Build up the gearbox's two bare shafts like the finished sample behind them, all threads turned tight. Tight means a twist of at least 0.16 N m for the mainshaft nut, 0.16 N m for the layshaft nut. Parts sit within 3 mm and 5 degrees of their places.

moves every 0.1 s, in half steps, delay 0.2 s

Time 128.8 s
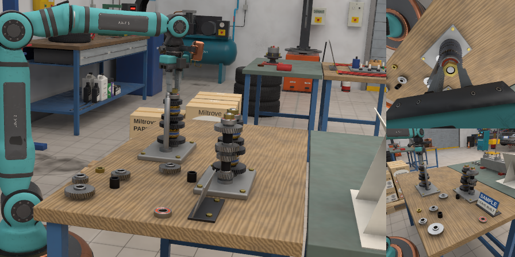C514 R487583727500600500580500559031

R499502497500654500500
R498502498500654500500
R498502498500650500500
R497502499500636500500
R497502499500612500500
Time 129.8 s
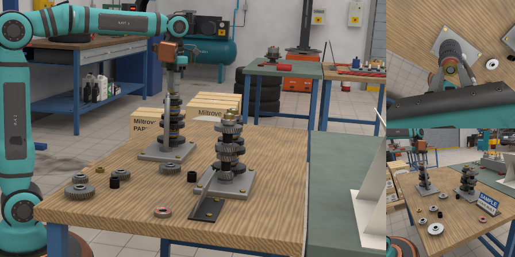C514 R487583727500600500555500416031

hold
R497502498500500500516
hold
hold
hold
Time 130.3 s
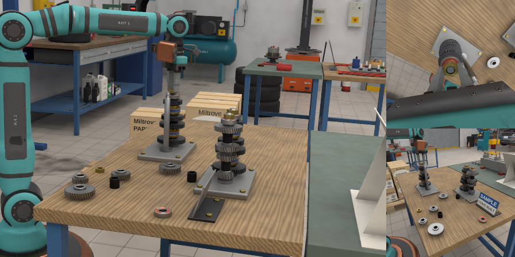C514 R487584727500600500553500415047

R498496499500496500500
R498496499500470500500
R498498499500438500500
R498498499500400500500
R498498499500372500500
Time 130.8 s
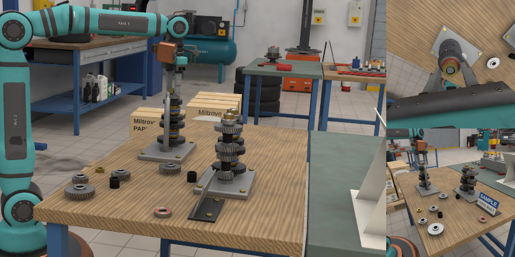C514 R487584727500600500559500419047

R499498499500356500500
R497496499500350500500
R497496499500348500500
R496496499500346500500
R498498498500346500500
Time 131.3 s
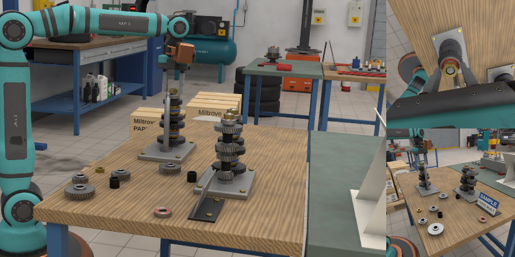C514 R487584727500600500600500494047

R498498499500346500500
R498498499502346501500
R497498500503346500500
R497498500503346500500
R497498499502346499500
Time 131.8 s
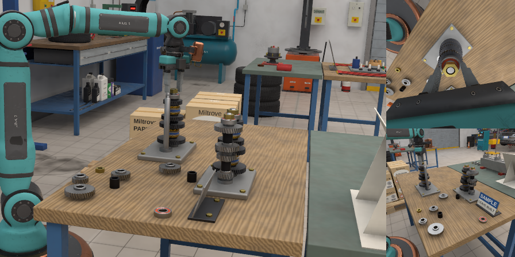C514 R487584727500600499556501583047

R498498499500346500500
R498496498500346500500
R498496498500346500500
R498496499500346500500
R498498499502346501500
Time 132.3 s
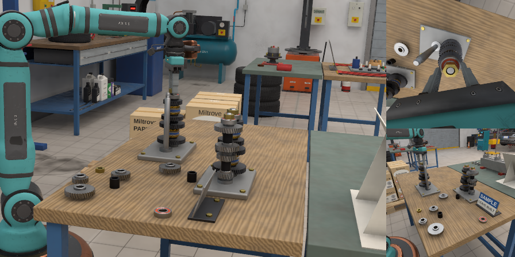C514 R487584727500600499456501590047

R499498499501346501500
R499498498501346502500
R497498499500346500500
R498498498500346500500
R496498500500348500500
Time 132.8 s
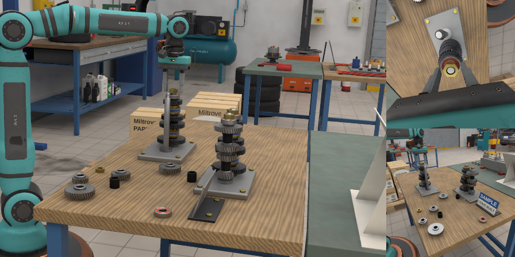C514 R487584727500600500400500507047

R498498499500364500500
R498498499498386499500
R498496499497414500500
R499496499499440501472
R497496500500464500500
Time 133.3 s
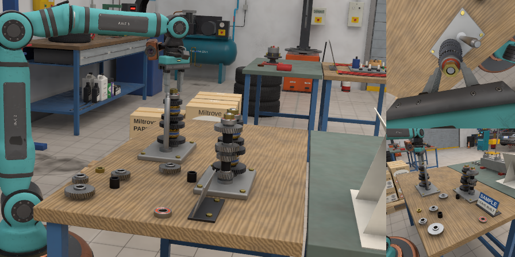C514 R487584727500600500435500424047

R497498499500482500500
R497498499
R497498499500504500500
R497498499500532500500
R497498499500564500500
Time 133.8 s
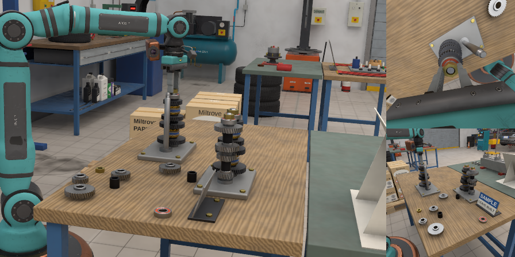C514 R487584727500600500453500412032

R497498499500600500500
R497498500500624500500
R497498500500640500500
R498498499500646500500
R498498499500650500500
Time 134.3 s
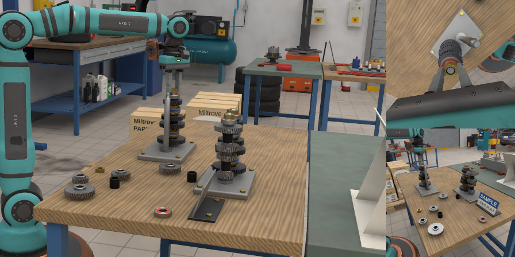C514 R487584727500600500414500449031

R498498500500650498500
R498498500500650498500
R498498500500650498500
R498498501499650498500
R497498499499650498500
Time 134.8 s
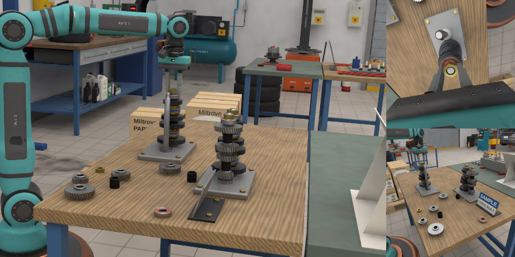C514 R487584727500600500411500545031

R499498499500650500500
R498498499500650500500
R498498499500650500500
R498498500498650500500
R498498500498650498500
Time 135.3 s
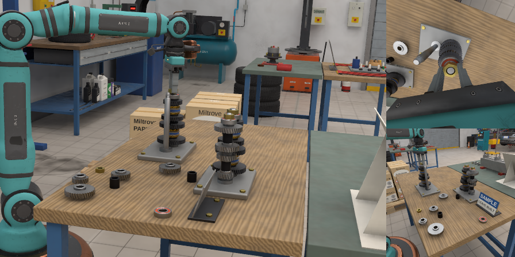C514 R487584727500600500482500598031

R500498498500650498500
R499498498499650498500
R499498498499650498500
R498498499498650499500
R498498499498650499500
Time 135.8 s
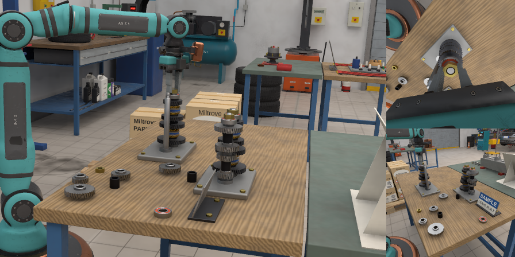C514 R487584727500600500581500559031

R499498497500650500500
R498498498500650500500
R498498498500650500500
R497498499498634501500
R497498499500614500500
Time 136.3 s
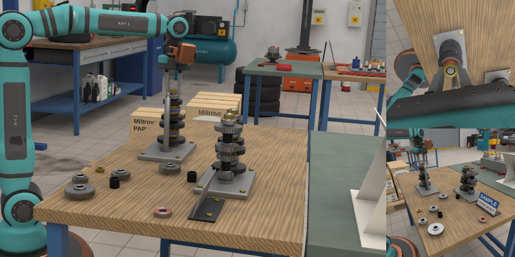C514 R487584727500600500593500462031

R499498498500576500500
R499498499500544500500
hold
hold
hold
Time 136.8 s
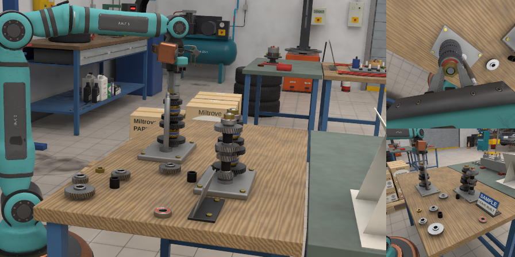C514 R487584727500600500554500416031

hold
R498498499500500500516
hold
hold
hold
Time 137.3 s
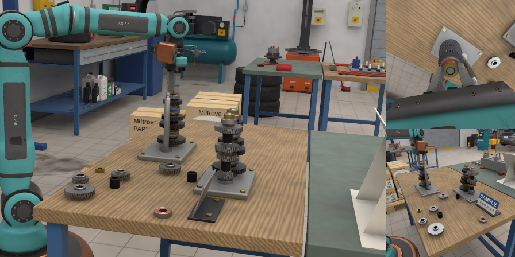C514 R487584727500600500552500415047

R497496498500496500500
R497496498500472500500
R497496498500440500500
R497498498500402500500
R498498499500374500500
R497498500500358500500
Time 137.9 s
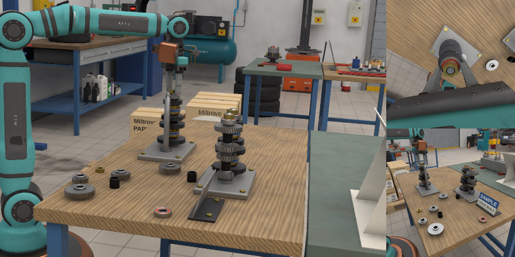C514 R487584727500600500567500425047

R497498499500350500500
R497498499500348500500
R498498498500346500500
R498498498500346500500
R498496500500346498500
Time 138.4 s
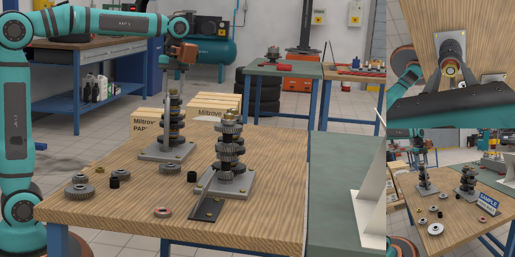C514 R487584727499600500599501512047

R496496498501346498500
R497496498501346498500
R496498498501346502500
R497498499501346502500
R498498501501346502500
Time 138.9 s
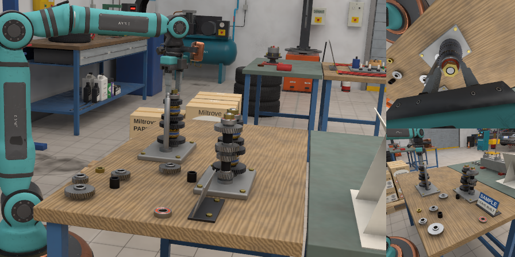C514 R487584727500600499548500588047

R498498498500346500500
R498498498502346500500
R499498497502346501500
R498498499502346501500
R499498499500346500500
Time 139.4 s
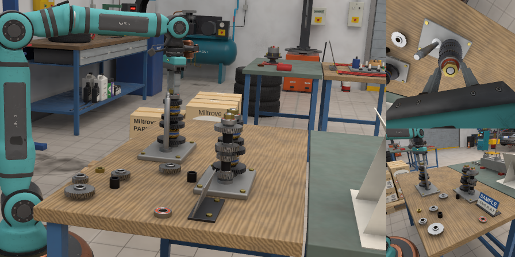C514 R487584727500600500440500580047

R497496500500346500500
R497496499500346500500
R498496498500346500500
R498498498500348500500
R498498500500362502500
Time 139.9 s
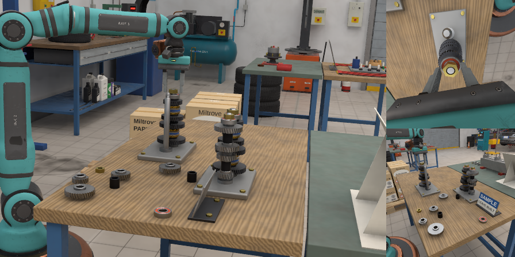C514 R487584727500600500401500488047

R498498499499384502500
R498498499499412502500
R497498500500436500472
R496498498499462498500
R497498499499480498500
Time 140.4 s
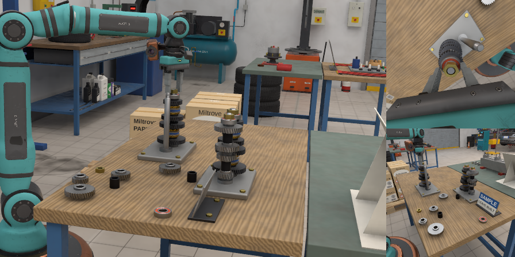C514 R487584727500600500438500421047

hold
R497498499500502500500
R497498499500528500500
R497498499500560500500
R497498499500596500500
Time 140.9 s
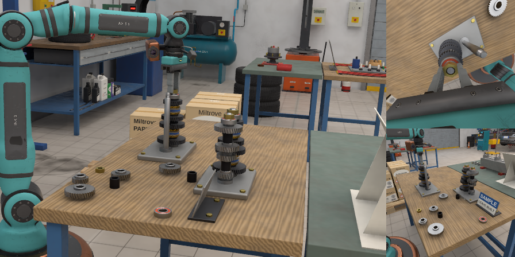C514 R487584727500600500452500412032

R497498500500622500500
R499498499500638500500
R498498499500646500500
R498498499500650500500
R498498499500650500500
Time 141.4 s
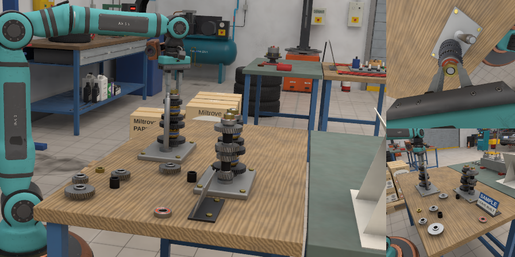C514 R487584727500600500407500464032

R498498500500650500500
R498498500500650500500
R497498499500650500500
R497498499500650500500
R499498499500650500500
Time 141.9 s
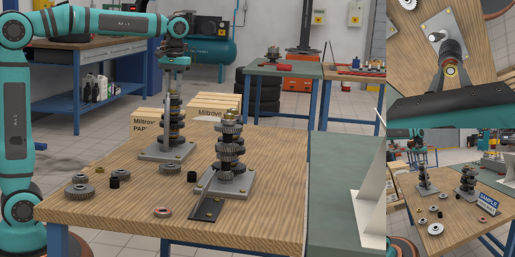C514 R487584727500600500421500561032

R498498499500650500500
R498496499500650500500
R498496500500650500500
R498496500500652500500
R498496498500652500500
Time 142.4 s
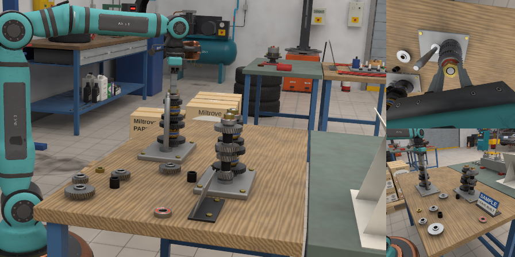C514 R487584727500600500510500600032

R497496499500650500500
R499496498500650500500
R499496499500650500500
R498496499500650500500
R498496499500650500500
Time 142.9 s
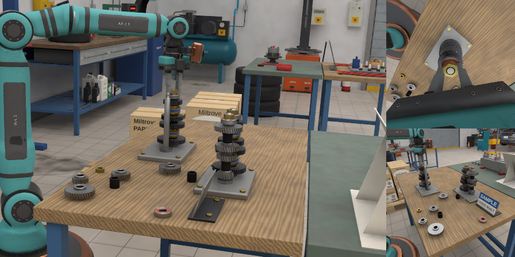C514 R487584727500600500590500543032

R498496500500650500500
R498496498500650500500
R498496499500636500500
R497496499500616500500
R499496498500580500500
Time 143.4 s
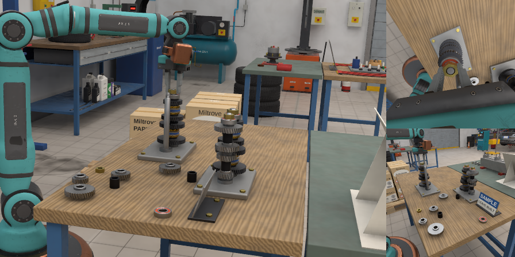C514 R487584727500600500584500446032

R499496499500546500500
hold
hold
hold
hold
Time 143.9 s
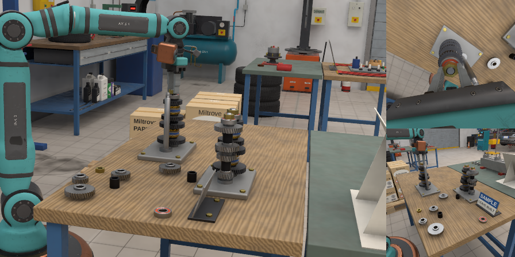C514 R487584727500600500553500415031

R498496499500500500516
hold
hold
hold
R497498498500498500500
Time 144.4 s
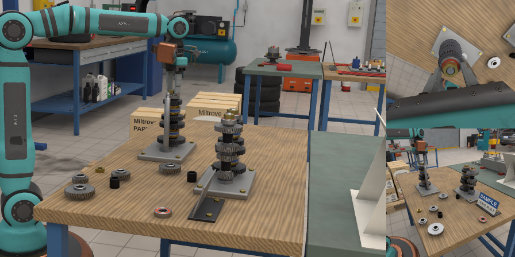C514 R487584727500600500553500415047

R497498498500474500500
R497498498500444500500
R498498499500406500500
R497498500500378500500
R497498500500358500500
R497498499500350500500
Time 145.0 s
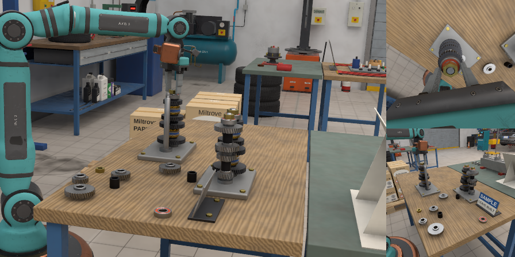C514 R487584727500600500577500436048

R497496499500348500500
R498496498500346500500
R498496498502346500500
R499498498502346499500
R498498499503346499500
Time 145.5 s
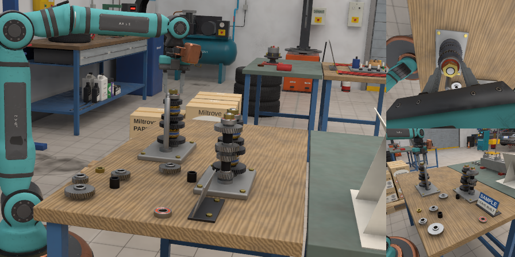C514 R487584727499600499598501521048

R497498498501346498500
R496498498500346500500
R497498499500346500500
R497498499500346500500
R498498498500346500500
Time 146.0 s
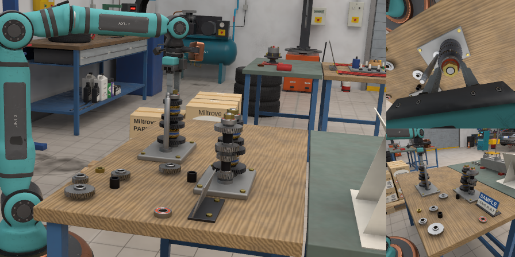C514 R487584727500600500531500595048

R498496498500346500500
R498496499502346501500
R498498499502346501500
R499498499501346501500
R497498500500346500500
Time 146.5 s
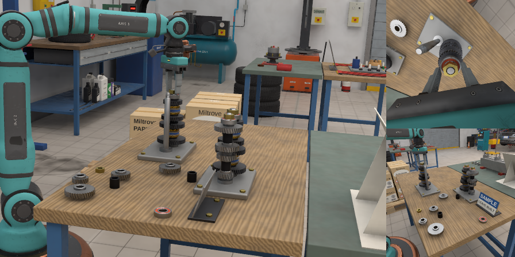C514 R487584727500600500433501574048

R497496499500346500500
R498498498498346500500
R498498498498346500500
R498498500500362502500
R498498499499382502500
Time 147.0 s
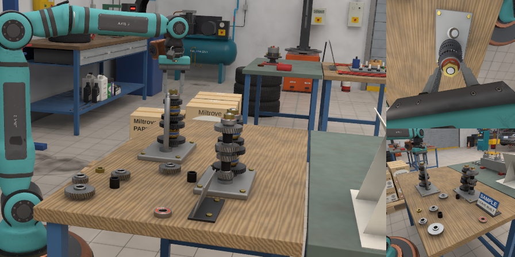C514 R487584727500600500405500469048

R498496499499410502500
R499498499500434500472
R496496498500458500500
hold
hold
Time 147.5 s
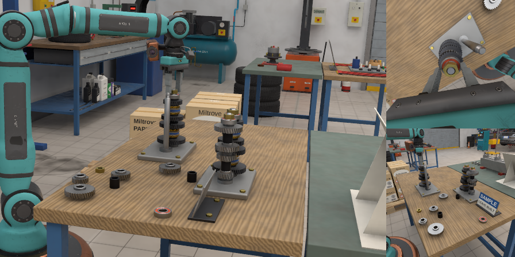C514 R487584727500600500447500415047

R497498499
hold
R497498499500502500500
R497498499500526500500
R497498499500556500500
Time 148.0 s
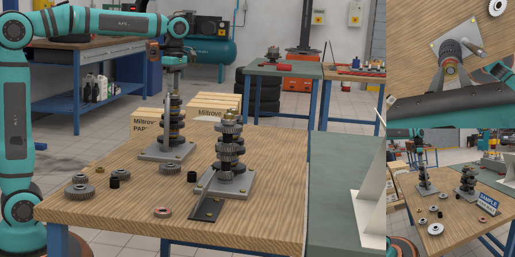C514 R487584727500600500453500412032

R497498499500594500500
R499498498500620500500
R499498499500638500500
R498498499500646500500
R498498499500650500500
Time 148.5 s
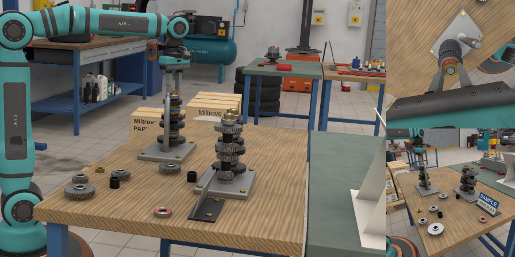C514 R487584727500600500422500438031

R498498499501650498500
R498498500500650498500
R498498498500650498500
R497498499499650498500
R497498499499650498500
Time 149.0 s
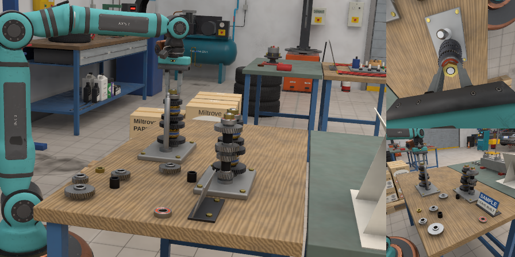C514 R487584727500600500405500532031

R499498499500650500500
R498498499500650500500
R498498499498650499500
R498498500498650500500
R498498500500650500500
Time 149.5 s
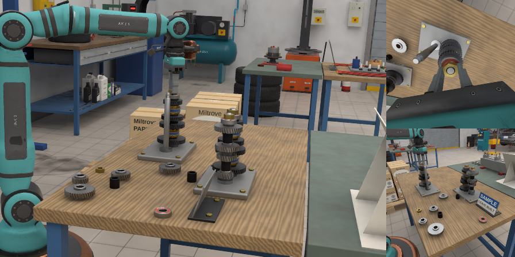C514 R487584727500600500488500599031

R498498498500650500500
R497498499500650500500
R499498498500650500500
R499498499500650500500
R498498499500650500500
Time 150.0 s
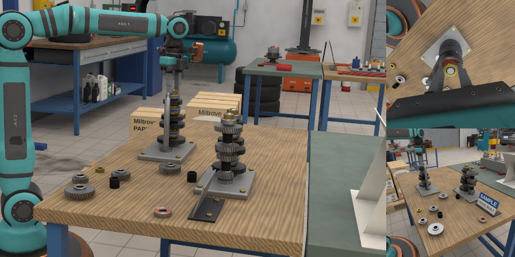C514 R487584727500600500578500562031

R498498499500650500500
R498498500500652500500
R498498498500650500500
R498498499500638500500
R497498499500618500500
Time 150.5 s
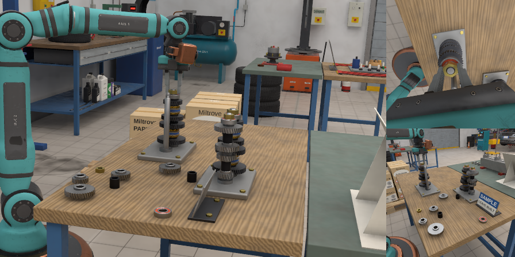C514 R487585727500600500594500466031

R499498498500584500500
R499498499500550500500
hold
hold
hold
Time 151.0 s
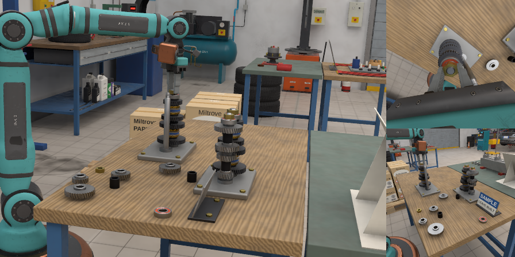C514 R487585727500600500555500417031

hold
R498498499500500500516
hold
hold
hold
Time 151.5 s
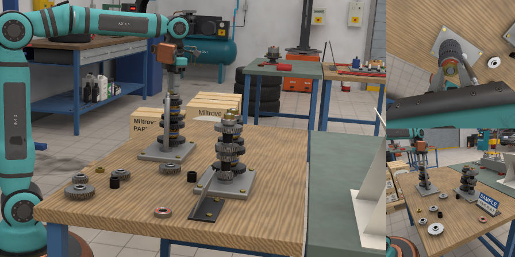C514 R487585727500600500552500415037

R497496498500498500500
R497496498500478500500
R498496499500446500500
R498498499500410500500
R497498500500382500500
R497498500500364500500
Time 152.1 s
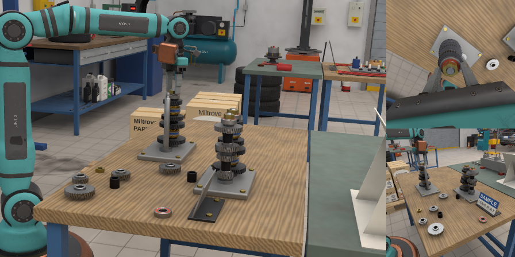C514 R487584727500600500565500424047

R497498499500356500500
R497498499500352500500
R498498498502352500500
R498498498502352500500
R496496497502352500500
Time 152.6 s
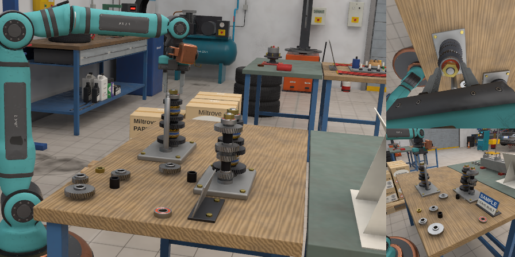C514 R487585727500600499600500506047

R496496499501352498500
R497496498501350498500
R499498499501350499500
R499498498500350500500
R499498498500352500500
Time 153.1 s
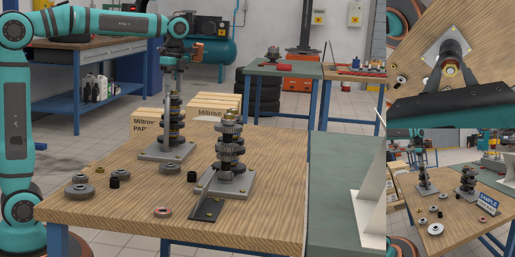C514 R487584727500600500548500588047

R498498498500352500500
R496498500500352500500
R496498499500352500500
R498498499500352500500
R498496499502356501500
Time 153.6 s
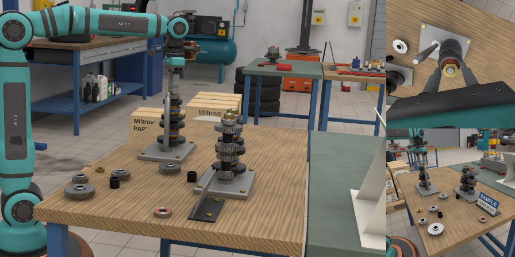C514 R487585727500600499451501587047

R499496499500370503500
R499496498501390502500
R497498499500418500500
R498498499500442500472
R498498498500466500500
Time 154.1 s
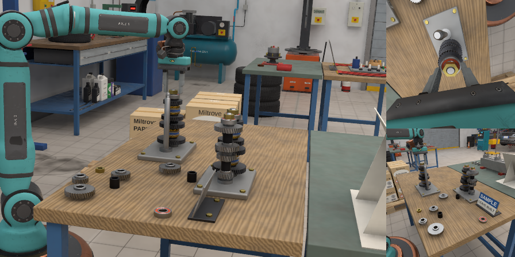C514 R487585727500600500401500517047

hold
hold
R498498498500506500500
R498498498500534500500
R498498498500568500500
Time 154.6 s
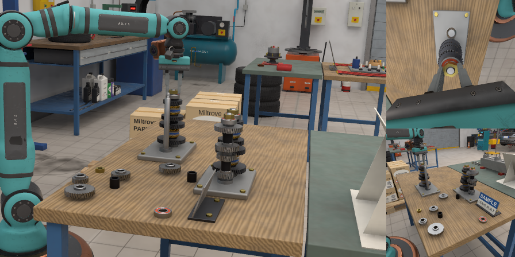C514 R487585727500600500400500497032

R498498498500602500500
R498498498500626500500
R498498499500640500500
R497498499500646500500
R497498500500648500500
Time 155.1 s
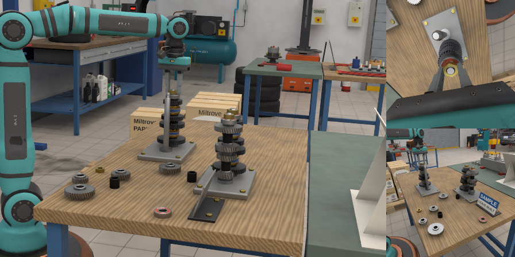C514 R487585727500600500413500550032

R499498499500650500500
R498498499500650500500
R498498499500650500500
R498498500500650500500
R498498498500650500500
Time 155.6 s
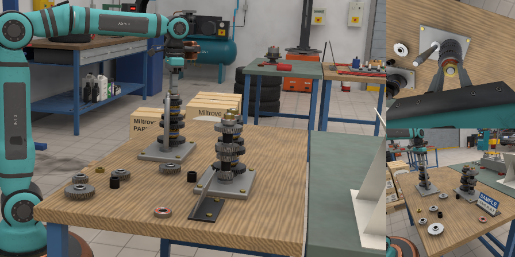C514 R487585727500600500496500600032

R498498499500648500500
R497498499499648498500
R499498498499648498500
R498498499500646500500
R498498499500628500500
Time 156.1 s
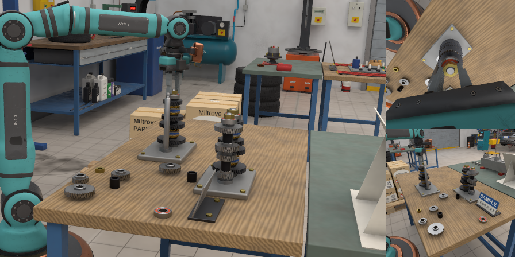C514 R487585727500600500576500564032

R498498499500606500500
R498498500500582500500
R498498500500566500500
R498498498500550500500
R498498498500538500500
